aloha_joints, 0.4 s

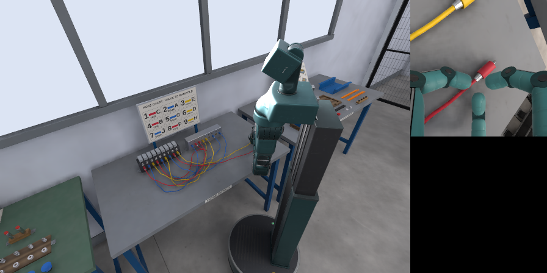R joints 85 7 105 10 -78 107, 68 -442 22, -44 -35 -83, -86 42 28, 21, tips 0 -19 136, 16 9 136, -16 9 136. Torso joints 717. Base. Camera 143 743 1030, 23 -75 -62, -97 -23 -8
[1.486, 0.124, 1.830, 0.178, -1.361, 1.868, 0.14, 0.000, -0.019, 0.136, 0.016, 0.009, 0.136, -0.016, 0.009, 0.136, 0.717, 0.000, 0.000, 0.000]

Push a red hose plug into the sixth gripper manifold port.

[1.518, 0.136, 1.759, 0.199, -1.308, 1.825, 0.15, 0.000, -0.020, 0.137, 0.016, 0.009, 0.137, -0.016, 0.010, 0.136, 0.717, 0.000, 0.000, 0.000]
